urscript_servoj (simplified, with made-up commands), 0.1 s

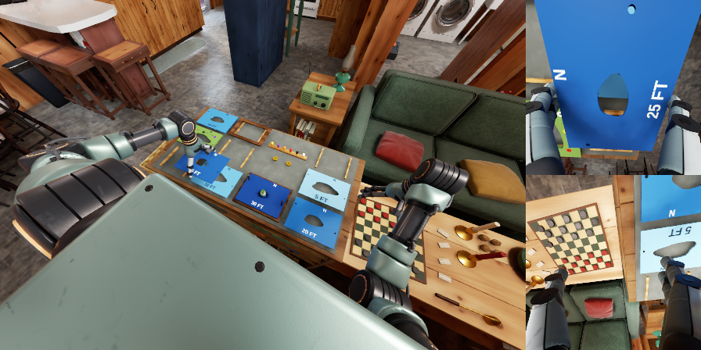R joints 22 -8 98 -8 -111 -91, 544 -195 176, 15 0 -99, 0 100 0, 126, tips 0 -75 146, 12 74 147, -12 74 147. L joints -18 67 96 65 -73 12, 366 531 97, 1 0 -100, -100 -10 -1, 126, tips 0 83 141, 12 -82 142, -12 -82 142. Torso joints 780. Base. Head 32 58. Camera 112 39 757, 45 28 -85, 53 -85 0
right: servoj([0.3857, -0.1330, 1.7112, -0.1373, -1.9381, -1.5894])
right: rq_move(0)
right: set_thumb([0.000, -0.075, 0.146])
right: set_index([0.012, 0.074, 0.147])
right: set_middle([-0.012, 0.074, 0.147])
left: servoj([-0.3197, 1.1701, 1.6805, 1.1321, -1.2810, 0.2043])
left: rq_move(0)
left: set_thumb([0.000, 0.083, 0.141])
left: set_index([0.012, -0.082, 0.142])
left: set_middle([-0.012, -0.082, 0.142])
set_torso([0.780])
set_base([0.000, 0.000, 0.0000])
set_head([0.5599, 1.0136])

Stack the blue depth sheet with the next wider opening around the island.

left: servoj([-0.2361, 1.0018, 1.8050, 0.9663, -1.4534, 0.2954])
left: set_thumb([0.000, 0.074, 0.145])
left: set_index([0.012, -0.075, 0.145])
left: set_middle([-0.012, -0.076, 0.144])
set_base([0.000, 0.000, 0.0003])
